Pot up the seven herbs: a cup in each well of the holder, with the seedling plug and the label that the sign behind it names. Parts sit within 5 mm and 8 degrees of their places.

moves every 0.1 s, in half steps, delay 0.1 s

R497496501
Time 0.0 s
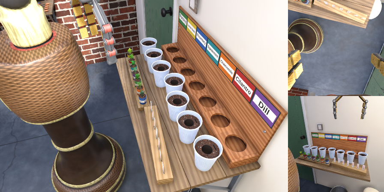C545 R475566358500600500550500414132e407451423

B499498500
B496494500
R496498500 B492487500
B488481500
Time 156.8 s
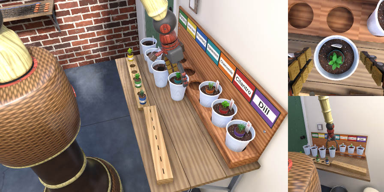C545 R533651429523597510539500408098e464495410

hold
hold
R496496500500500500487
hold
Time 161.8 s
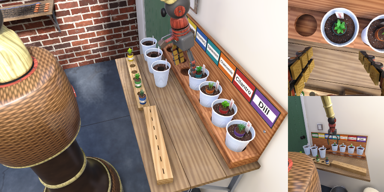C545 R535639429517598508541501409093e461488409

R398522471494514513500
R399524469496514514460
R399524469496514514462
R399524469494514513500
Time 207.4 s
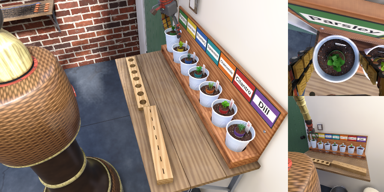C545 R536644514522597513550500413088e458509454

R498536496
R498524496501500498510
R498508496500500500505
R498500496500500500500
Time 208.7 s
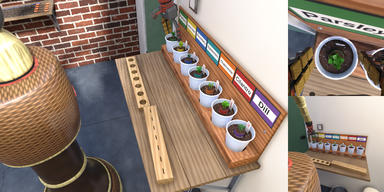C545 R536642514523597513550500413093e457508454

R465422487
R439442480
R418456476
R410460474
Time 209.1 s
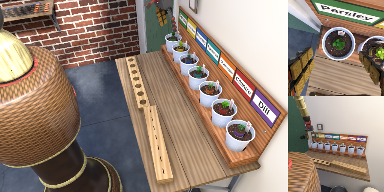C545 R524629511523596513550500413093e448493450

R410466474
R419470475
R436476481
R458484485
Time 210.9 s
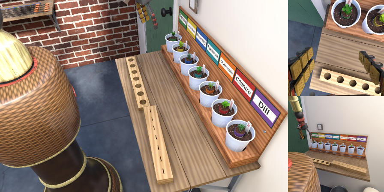C545 R504623506522597513550500413093e436481445

done
